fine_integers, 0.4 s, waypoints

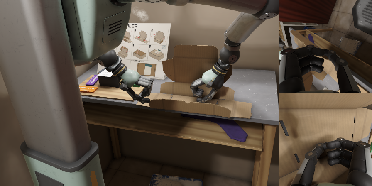R 490 -208 15, -15 46 -88, -10 88 47, 0, tips 0 3 144, 23 11 109, 0 11 108, -23 11 109. L 305 -51 80, 21 -57 -79, -27 75 -61, 0, tips 0 0 145, 23 -11 108, 0 -12 108, -23 -11 108. Base. Camera -510 -555 594, 75 49 -45, 51 -86 -9
48969,-20837,1542,2042,-29244,-7273,0,0,337,14363,2303,1109,10853,0,1122,10833,-2303,1109,10853,30527,-5105,7964,-4903,28318,-9618,0,0,25,14516,2303,-1103,10831,0,-1157,10811,-2303,-1113,10834,0,0,0

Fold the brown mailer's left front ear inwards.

48749,-20741,-153,2001,-29188,-7137,2407,0,-3053,15347,2303,1093,10873,0,1197,10822,-2303,1093,10873,30722,-4706,7930,-4697,28522,-9730,41,0,-18,14495,2303,-1151,10823,0,-1164,10835,-2303,-1151,10823,2,-1,2
